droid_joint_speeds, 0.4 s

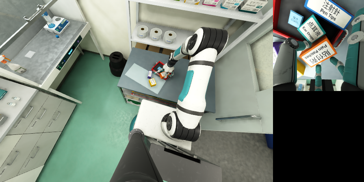R joints -7 51 99 0 30 148, 593 64 85, 0 0 -100, -79 -62 0, 70, tips 0 -43 146, 113 -37 129, 25 35 146, -26 35 146, -113 -37 129. Torso joints 861. Base. Camera -3 204 931, 34 11 -93, 30 -95 0

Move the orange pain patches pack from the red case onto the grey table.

[0.00, 0.03, -0.01, 0.00, -0.02, 0.00, 0.65, 0.000, 0.012, 0.000, 0.000, 0.000, 0.000, -0.008, -0.012, 0.001, 0.007, -0.010, 0.000, 0.000, 0.000, 0.000, 0.000, 0.000, 0.000, 0.000]
